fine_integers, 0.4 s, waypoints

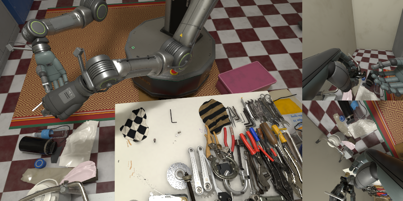R 745 -36 239, 47 88 0, 0 0 -100, 18, tips 18 38 148, 25 74 149, 5 73 149, -15 75 145, -33 77 130. L 759 54 263, 10 -49 -87, -97 13 -19, 25, tips 17 -30 148, 27 -72 149, 8 -73 148, -12 -51 66, -26 -50 60. Camera 807 519 830, -40 -34 -85, -64 77 -1
74458,-3645,23917,-15324,3851,-3842,1815,1806,3759,14824,2489,7370,14881,482,7338,14935,-1481,7460,14484,-3292,7673,12990,75945,5402,26311,18057,-21643,6660,2452,1677,-3024,14755,2713,-7250,14946,761,-7262,14791,-1188,-5099,6621,-2609,-4971,6022

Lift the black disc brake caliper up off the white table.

77163,1050,23997,-15449,3284,-3370,1812,1803,3760,14827,2488,7375,14880,483,7343,14932,-1482,7454,14487,-3270,7727,12989,75934,5378,26546,18057,-21626,6678,966,2043,-6996,13174,2513,-5150,14146,661,-5662,14091,-1223,-5087,6660,-2561,-4969,6026
